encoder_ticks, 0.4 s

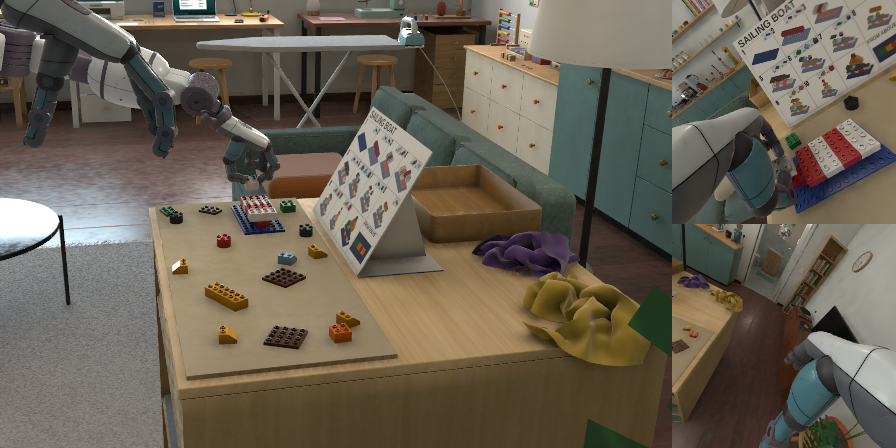R joints 108 66 -47 113 -102 101 -141, 632 -366 486, -1 0 -100, 100 0 -1, 119, tips 21 -14 152, 30 130 154, 6 130 155. L joints 95 85 -87 84 75 -41 24, 678 745 82, 1 1 -100, -96 -29 -1, 13, tips 24 -34 134, 26 -79 136, 9 -55 79. Torso joints 491. Base. Camera 909 -1314 736, -1 94 -35, 100 2 2
3273,2800,1515,3333,885,3193,448,119,21,-14,152,30,130,154,6,130,155,3123,3016,1063,3003,2900,1584,2323,13,24,-34,134,26,-79,136,9,-55,79,491,0,0,2048

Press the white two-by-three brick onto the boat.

3273,2799,1515,3332,885,3193,448,119,21,-14,152,30,130,154,6,130,155,3104,3006,1058,2989,2903,1608,2339,0,25,-50,127,29,-63,128,8,-55,79,491,0,0,2048
